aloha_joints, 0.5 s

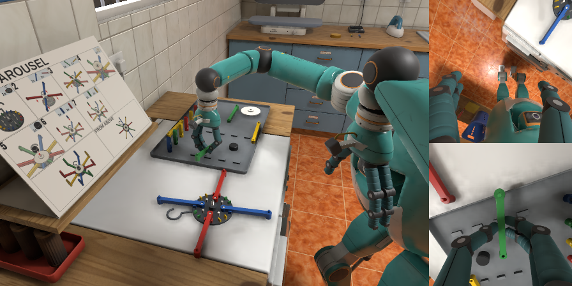R joints 97 85 -63 101 -83 89 -91, 519 -325 42, 3 3 -100, 67 -74 0, 7, tips 0 -11 145, 12 13 146, -12 13 146. L joints 117 64 -43 124 -59 112 6, 346 136 206, 0 0 -100, 0 -100 0, 126, tips 0 75 145, 12 -74 147, -12 -74 147. Torso joints 382. Base. Camera 707 483 589, -22 -82 -54, -97 26 -1
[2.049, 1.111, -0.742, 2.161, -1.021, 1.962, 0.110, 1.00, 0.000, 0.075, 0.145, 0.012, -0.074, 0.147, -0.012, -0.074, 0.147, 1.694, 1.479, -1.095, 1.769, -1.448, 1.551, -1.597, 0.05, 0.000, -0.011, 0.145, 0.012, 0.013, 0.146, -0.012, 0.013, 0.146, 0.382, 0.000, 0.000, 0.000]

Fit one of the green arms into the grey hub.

[2.053, 1.111, -0.741, 2.160, -1.018, 1.964, 0.111, 1.00, 0.000, 0.075, 0.145, 0.012, -0.074, 0.147, -0.012, -0.074, 0.147, 1.883, 1.130, -1.168, 1.540, -1.502, 1.644, -1.278, 0.00, 0.000, 0.002, 0.139, 0.012, 0.002, 0.142, -0.012, 0.003, 0.142, 0.381, 0.000, 0.000, 0.000]
